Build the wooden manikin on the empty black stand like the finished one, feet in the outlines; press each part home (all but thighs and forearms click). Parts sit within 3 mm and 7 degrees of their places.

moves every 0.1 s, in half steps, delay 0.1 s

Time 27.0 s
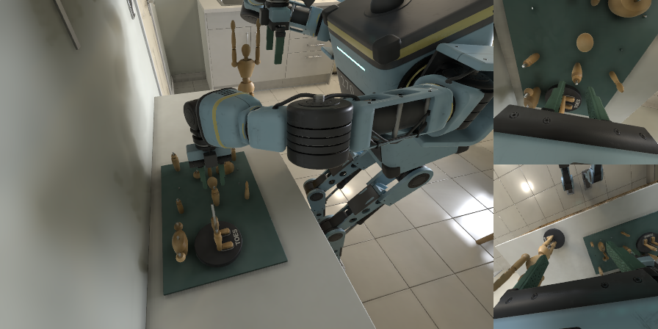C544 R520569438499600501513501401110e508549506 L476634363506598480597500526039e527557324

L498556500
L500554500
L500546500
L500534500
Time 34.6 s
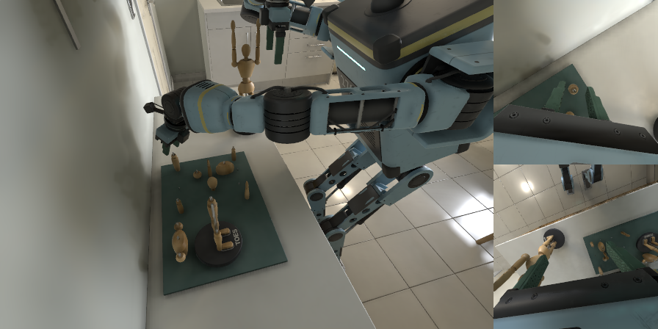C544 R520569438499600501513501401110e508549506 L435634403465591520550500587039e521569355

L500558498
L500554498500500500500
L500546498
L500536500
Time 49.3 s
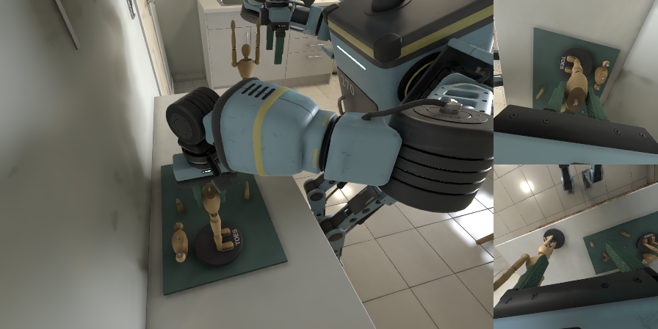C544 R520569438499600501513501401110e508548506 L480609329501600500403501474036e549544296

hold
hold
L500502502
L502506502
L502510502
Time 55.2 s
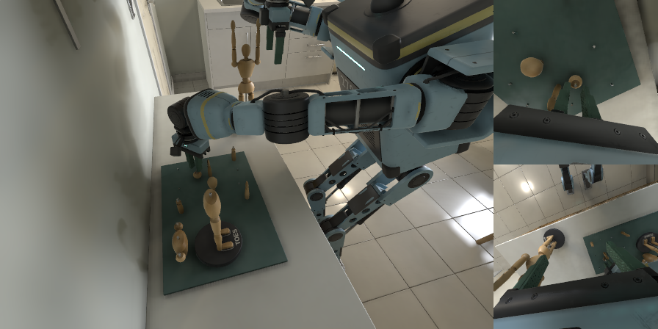C544 R520569438499600501513501401110e508549506 L456647393500600499413501550021e521571357

L500510500502502500500
L500522500
L500524500
L500518500
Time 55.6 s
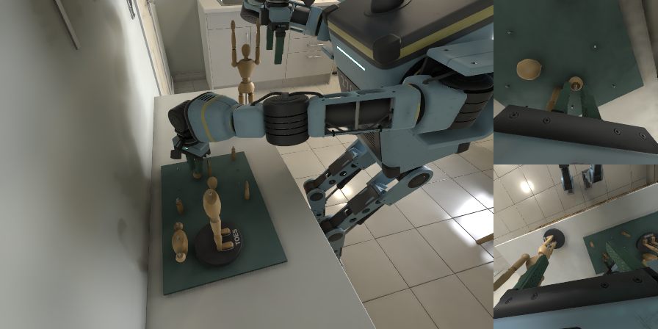C544 R520569438499600501513501401110e508549506 L456650393500600500414500550021e521573358

hold
L500504500
hold
L500500500500500500479
hold
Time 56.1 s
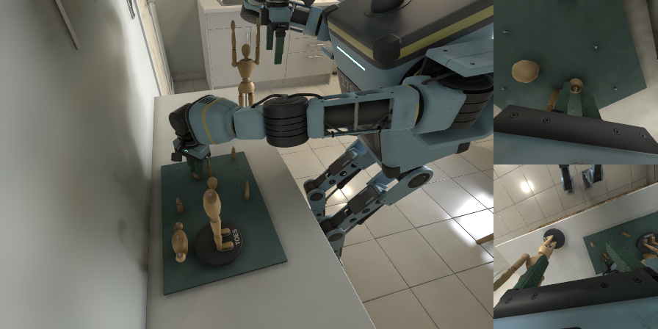C544 R520569438499600501513501401110e508549506 L456652393500600500414500550021e521574358

L500500500
hold
hold
hold
L500478500500500498500
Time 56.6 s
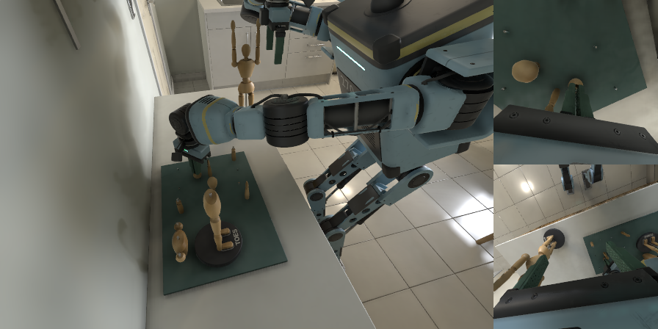C544 R520569438499600501513501401110e508549506 L456652393500600500414500550004e521574358

L502454496
L505432486500496500500
L510422473500490500500
L515414457500484500500
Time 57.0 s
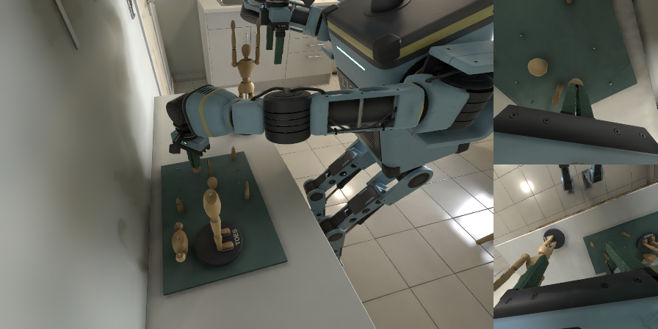C544 R520569438499600501513501401110e508549506 L457639391500600500412500547004e520565350

L519414445500478498500
L524416435500476498500
L526422430500474498500e523440425
L527426426500472500500
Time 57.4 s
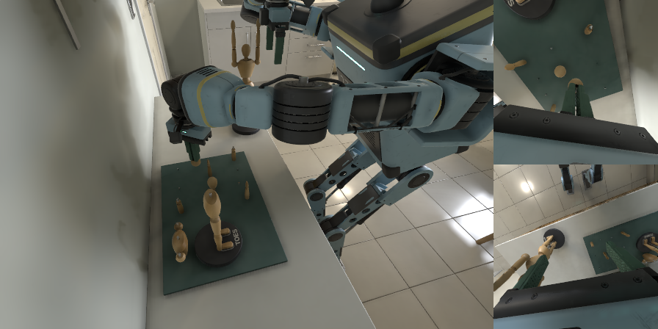C544 R520569438499600501513501401110e508549506 L462621377501600500405501532004e524553334

L527430424500472500500
L529434422500474500500
L529436418500474498500
L531440416500476498500
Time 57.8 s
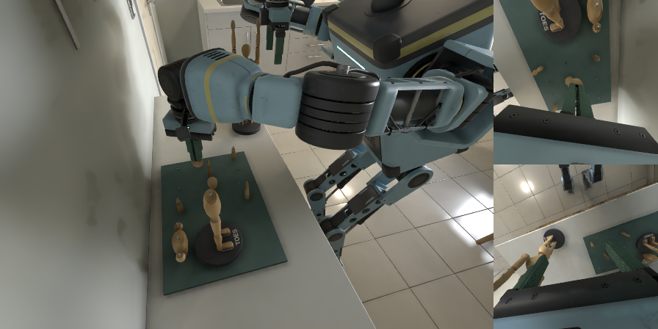C544 R520569438499600501513501401110e508549506 L468606360500600500401500512004e532543318

L531444414500480500500
L531448414500486500500
L531454414500492498500
L529464420
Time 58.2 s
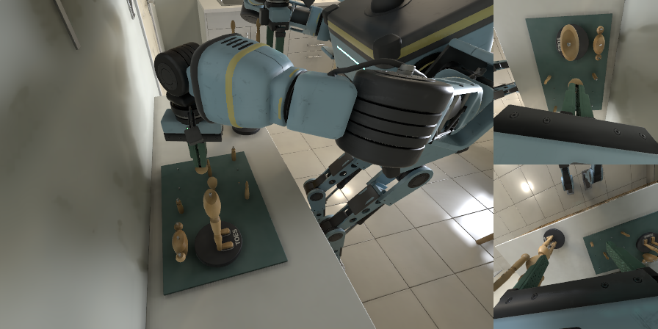C544 R520569438499600501513501401110e508549506 L475595342500600500400500500004e543539305

L526476430
L521498445
L514512461
L507514480e511500491
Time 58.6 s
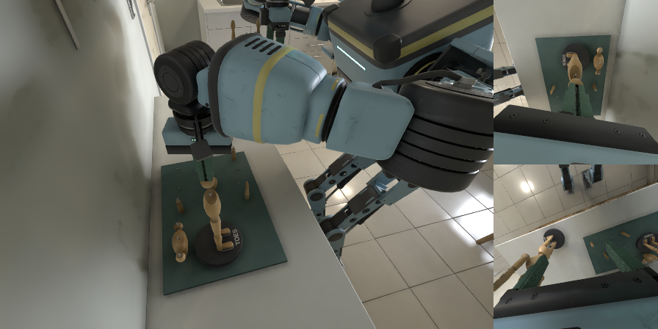C544 R520569438499600501513501401110e508549506 L480593330501600501400501500004e550540298

hold
hold
hold
L498502500
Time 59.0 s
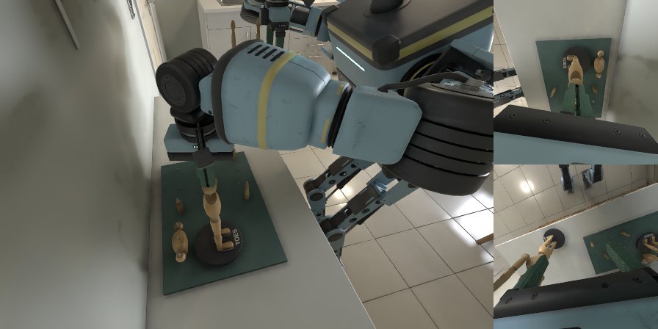C544 R520569438499600501513501401110e508549506 L480594329501600500400501500004e550539298

L498506502
L498510502
L500512500
L500514500
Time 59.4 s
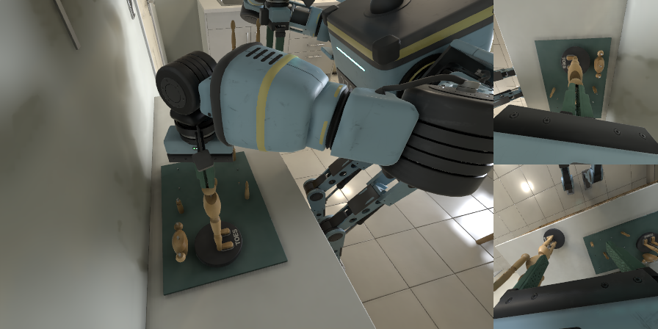C544 R520569438499600501513501401110e508549506 L480596329501600500400501500004e550540298

L500516500
L500512500
L500506500500500502500
hold
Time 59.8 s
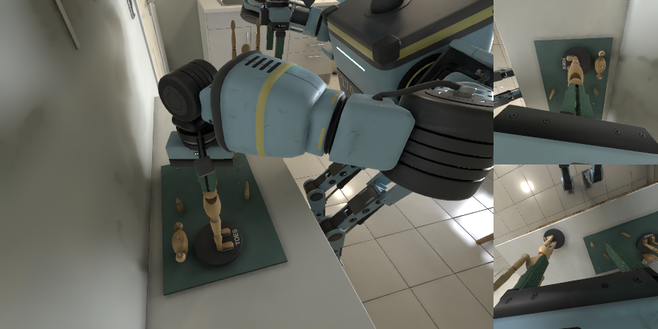C544 R520569438499600501513501401110e508549506 L480598329501600500400501500004e550541297

hold
hold
hold
L498510500
L498520500
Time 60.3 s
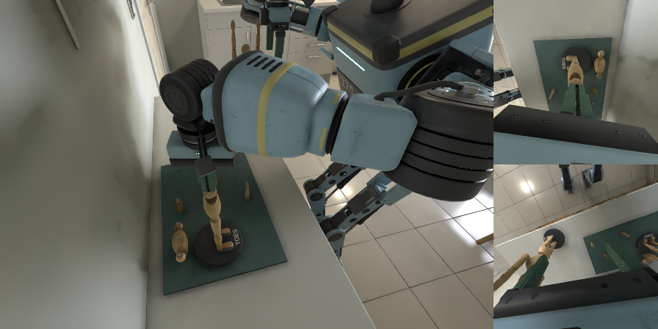C544 R520569438499600501513501401110e508549506 L480598329500600500400500500004e550541297

L500524500
L500530500
L498532500
hold
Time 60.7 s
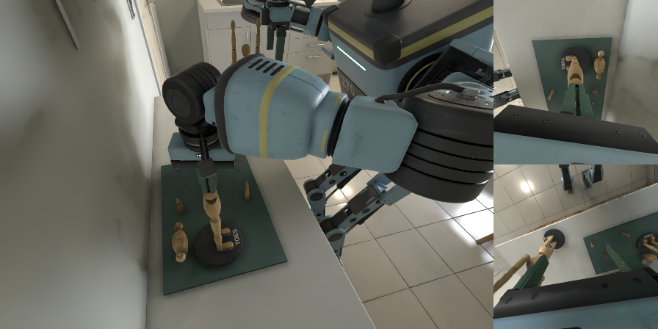C544 R521569439499600501513501401110e508549506 L480599329499600500400499500005e550541297

hold
L498512500
L498496500
L498492500
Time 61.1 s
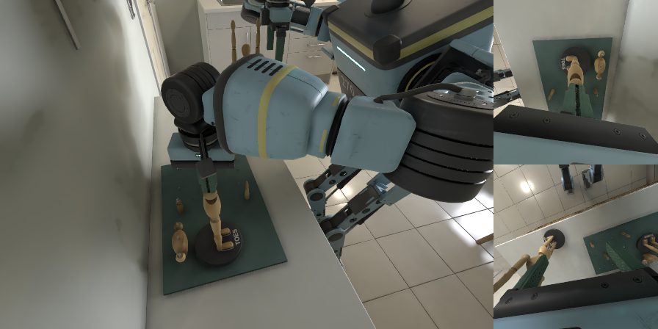C544 R520569438500600501513501401110e508549506 L480599329501600500400501500004e550541297

hold
hold
hold
L498492500500500500511
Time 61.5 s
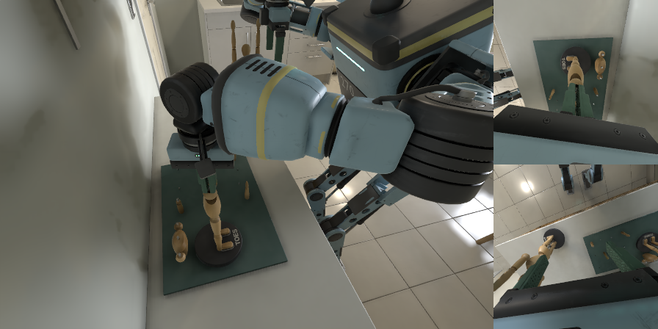C544 R520569438499600501513501401110e508549506 L480599329501600500400501500004e550541297

hold
hold
hold
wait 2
L500480500
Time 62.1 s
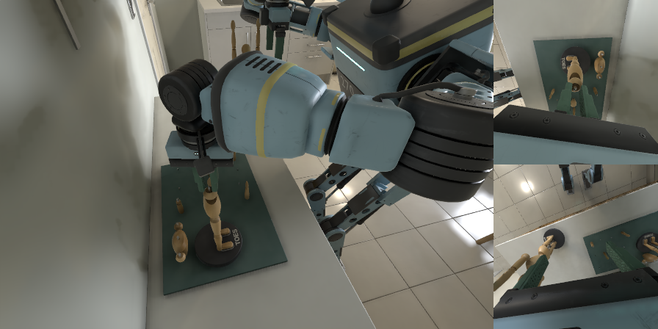C544 R520569438499600501513501401110e508549506 L480598329501600500400501500015e550541297

L494462500502498500539
L476460495508496501500
L456478491514494501500
L439504488518492501500
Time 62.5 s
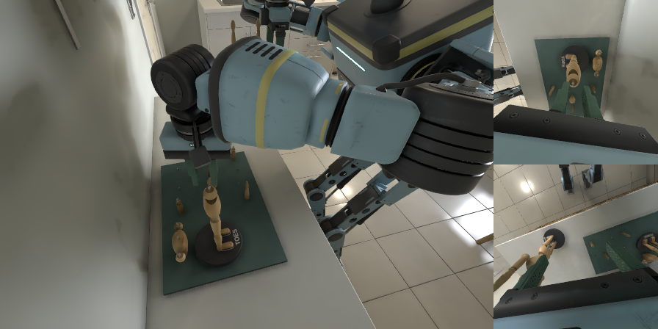C544 R520569438499600501513501401110e508549506 L477591328500600504400500498040e548540300

L433532488524490500500
L438558490528488502500
L448574493532486504500
L460584497534486504500
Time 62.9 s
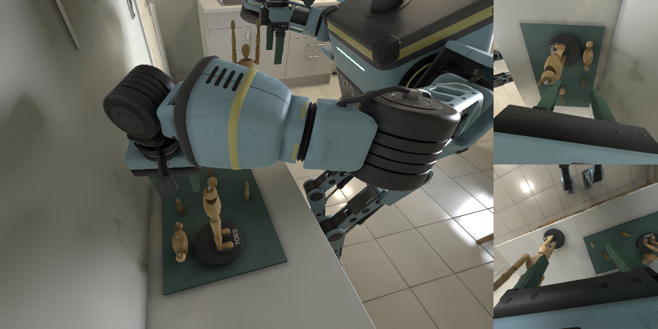C544 R520569438499600501513501401110e508549506 L463599326499597522400501490054e540549305

L470590500534484506500
L478592503532484506500
L484590501530486506500
L488586503526490508500
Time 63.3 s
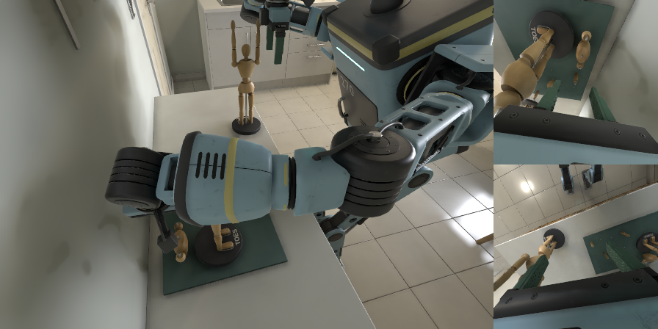C544 R520569438499600501513501401110e508549506 L458616326493590542402501481054e539560305

L492578503520492507500
L496564502512494503500
L498548500
L500528502502498500500
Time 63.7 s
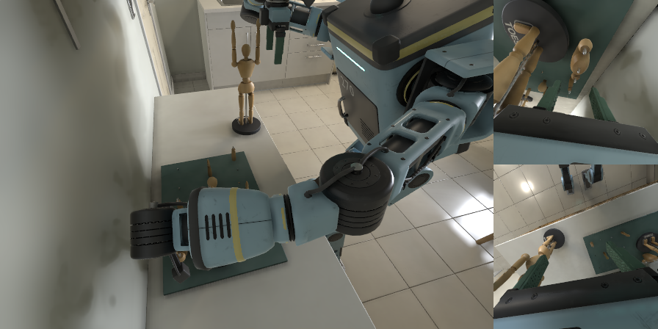C544 R520569438499600501513501401110e508549506 L456634326486582555403501474054e538574307

hold
hold
hold
L498518500
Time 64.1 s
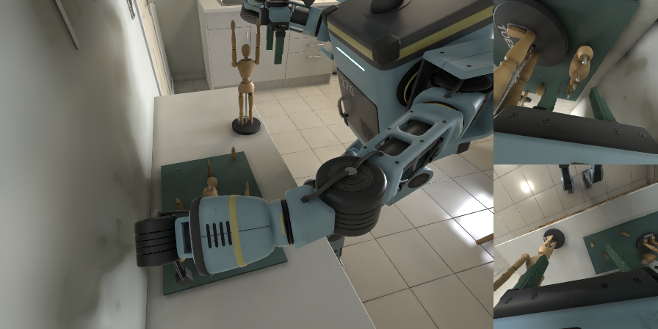C544 R520569438499600501513501401110e508549506 L456636327486582555403501474054e539575307

L498538500
L500548500
L500544500498502502500
L500538500
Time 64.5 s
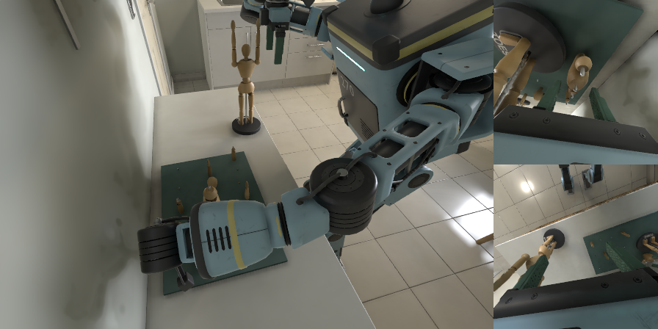C544 R520569438499600501513501401110e508549506 L456644326486582555403501474054e537579310

L500528500500500500500
L500516500
hold
L500500500
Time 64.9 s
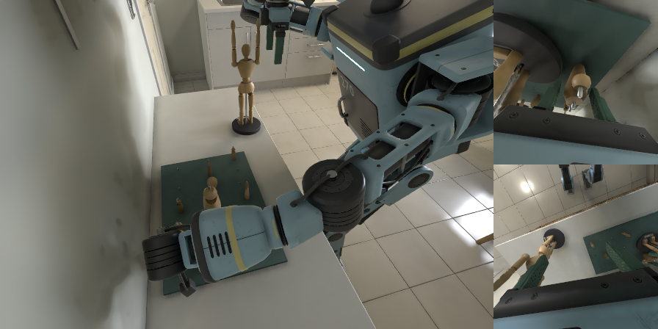C544 R520569438499600501513501401110e508549506 L456649326486582555403500474054e536582313

L500500500500500500460
L500500500500500500460
L500500500500500500460
L500500500500500500490
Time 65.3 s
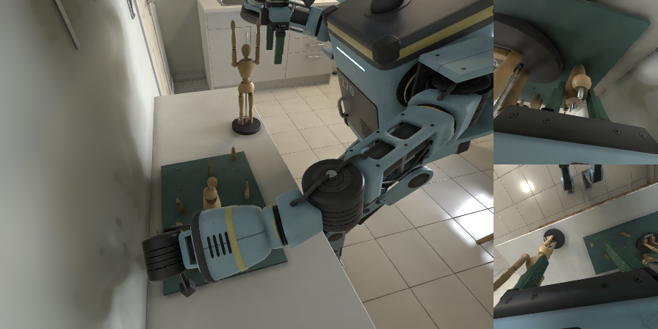C544 R520569438499600501513501401110e508549506 L456649327486582555403500474037e536582312

L500500500500500500490
L500500500500500500490
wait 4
L500478500
L500454500
L500430500e510454473
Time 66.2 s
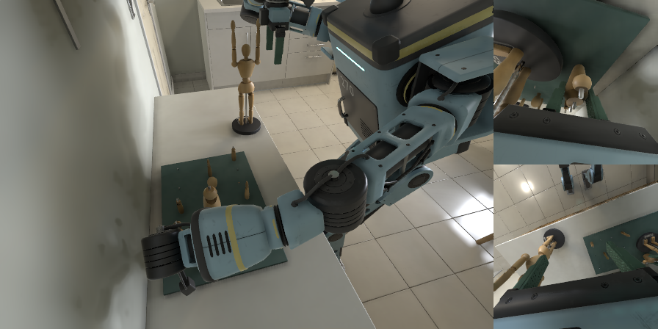C544 R520569438499600501513501401110e508549506 L456644326485582555403500474037e537579310

L504418500500500498500
L504402500
L508398501
L512392501
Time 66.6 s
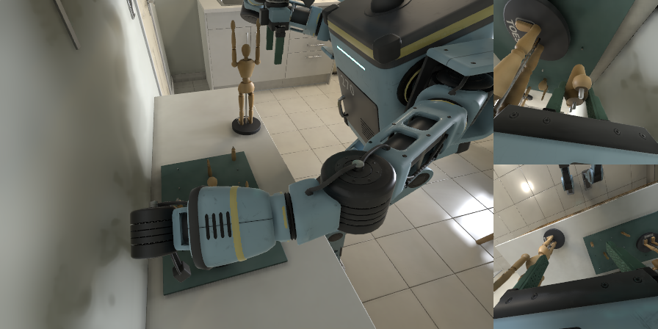C544 R520569438500600501513501401110e508549506 L457625327486582555403501474037e540567303

L520394501
L526396504
L534400504
L544404507
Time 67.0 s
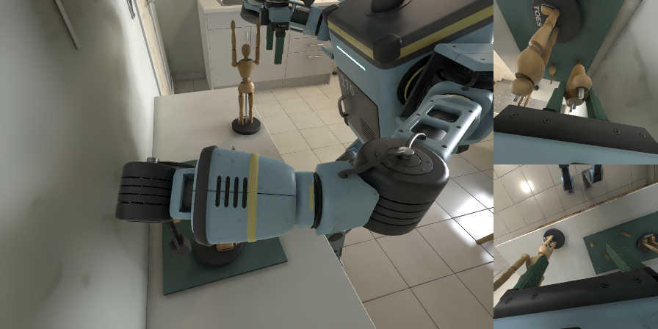C544 R520569438499600501513501401110e508549506 L462602327486582555403501474037e547557297

L552412509502500500500
L557430512
L557448512
L551472511
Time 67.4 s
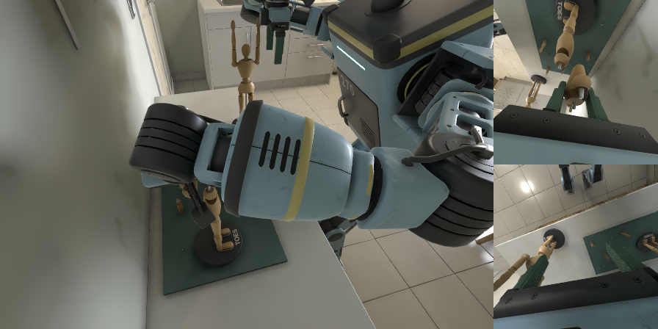C544 R520569438499600501513501401110e508549506 L472588329485582555404500474037e555551291

L543492511
L526502508
L508500502
hold
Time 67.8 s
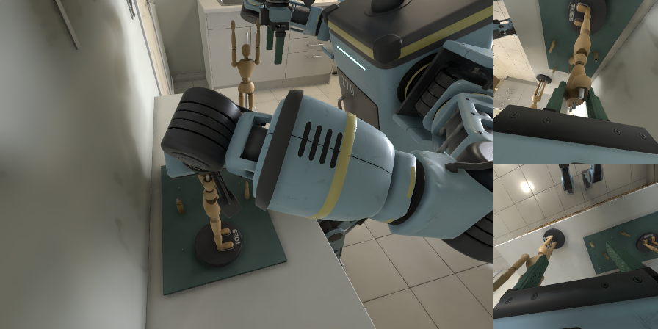C544 R520569438499600501513501401110e508549506 L480586331486582556403501474037e562551286

hold
L500504500500500502500
L498506500
L498510498500500502500
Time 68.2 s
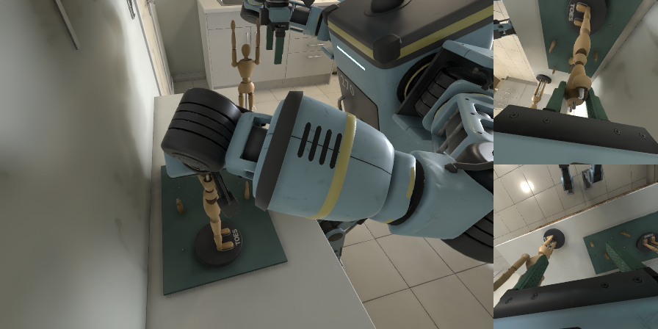C544 R520569438499600501513501401110e508549506 L479586331485582555403500474037e562551286

L498512500e504498498
L500514500
L500514500
hold
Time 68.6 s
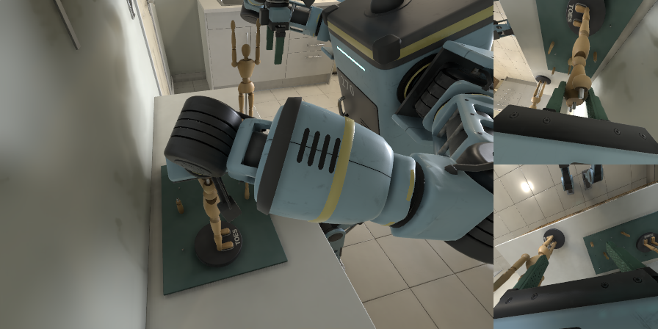C544 R520569438499600501513501401110e508549506 L479588331485582555403500474037e563551285

hold
hold
hold
L498508500
L498516502
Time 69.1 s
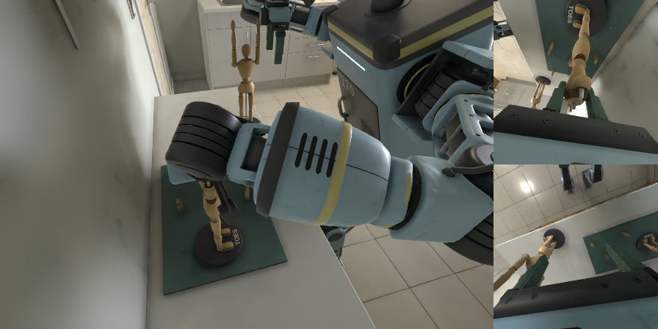C544 R520569438499600501513501401110e508549506 L479590331485582555403500474037e563552285

L498522504
L498528504
hold
L496528504
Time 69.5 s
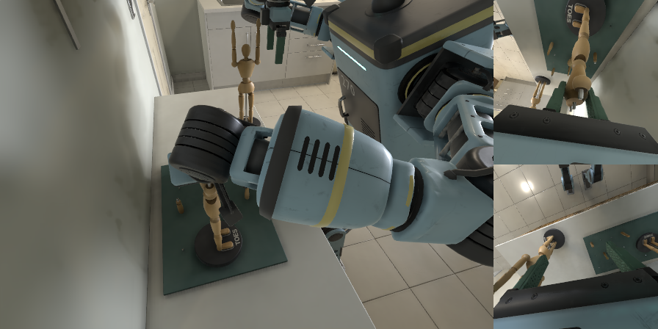C544 R521569438499600501513501401110e508549506 L479590331484581556403499474037e563552285

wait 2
L498512500
L498498498
L498494498
hold
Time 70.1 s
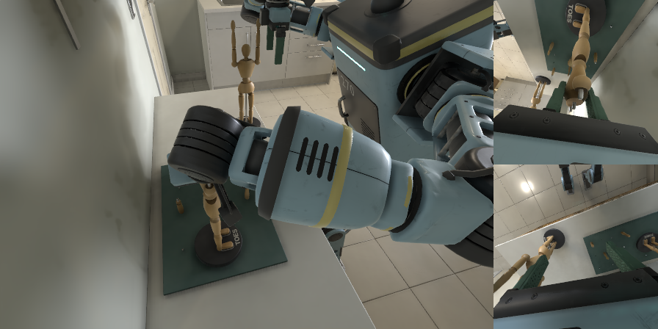C544 R520569438500600501513501401110e508549506 L479590331485582556403500474037e563552285

hold
hold
L500494500498500500511
hold
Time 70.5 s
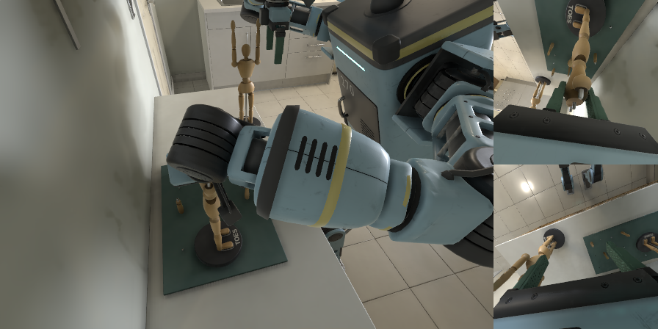C544 R520569438499600501513501401110e508549506 L479590331485582556403500474038e563552285

hold
hold
hold
L500502500
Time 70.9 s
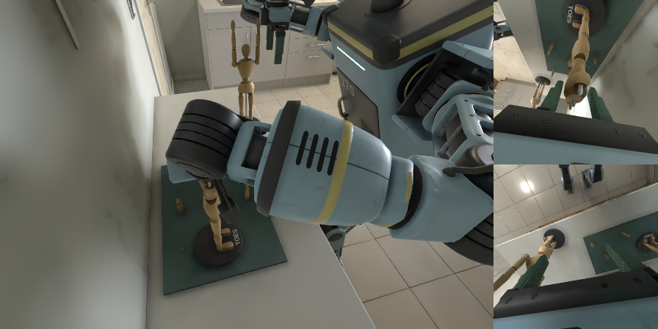C544 R520569438499600501513501401110e508549506 L479589331485582555403499474048e563552285

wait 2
L500478500
L500454500502500498500
L500438502500500498500
L499440510
